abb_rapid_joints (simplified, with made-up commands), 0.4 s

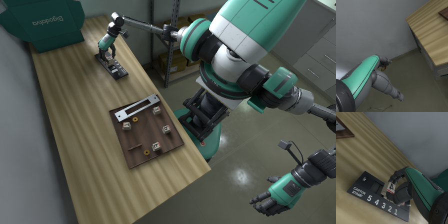R joints -22 53 61 105 74 -78 -15, 382 -583 91, 2 1 -100, 100 -5 1, 26, tips 15 27 124, 24 67 125, 7 68 125, -10 43 56, -22 42 51. L joints 108 118 -79 133 89 -67 17, 383 416 176, 0 -1 -100, -100 1 0, 96, tips 15 12 123, 21 -106 124, 4 -106 125, -13 -107 122, -28 -104 102. Torso joints 169. Base. Camera 697 163 786, -40 -30 -86, -72 69 9
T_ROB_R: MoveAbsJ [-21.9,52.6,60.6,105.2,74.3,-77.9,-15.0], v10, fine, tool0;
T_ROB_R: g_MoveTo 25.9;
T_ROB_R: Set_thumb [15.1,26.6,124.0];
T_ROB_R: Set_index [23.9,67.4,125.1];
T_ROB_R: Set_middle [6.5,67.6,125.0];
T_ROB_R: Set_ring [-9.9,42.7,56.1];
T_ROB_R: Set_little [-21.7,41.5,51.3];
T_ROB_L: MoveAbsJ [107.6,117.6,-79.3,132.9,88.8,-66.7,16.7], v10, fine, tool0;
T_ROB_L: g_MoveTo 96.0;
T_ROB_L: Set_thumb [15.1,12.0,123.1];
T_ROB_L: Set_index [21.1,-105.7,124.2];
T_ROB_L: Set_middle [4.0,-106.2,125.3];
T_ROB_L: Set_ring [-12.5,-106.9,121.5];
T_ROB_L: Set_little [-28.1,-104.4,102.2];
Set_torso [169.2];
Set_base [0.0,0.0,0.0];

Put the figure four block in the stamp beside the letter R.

T_ROB_R: MoveAbsJ [-22.0,52.5,60.4,105.2,74.1,-77.6,-15.1], v10, fine, tool0;
T_ROB_R: g_MoveTo 11.4;
T_ROB_R: Set_thumb [17.0,46.6,118.0];
T_ROB_R: Set_index [22.6,56.9,122.3];
T_ROB_R: Set_middle [6.0,58.1,121.7];
T_ROB_R: Set_ring [-10.0,42.6,56.2];
T_ROB_R: Set_little [-21.1,41.0,51.6];
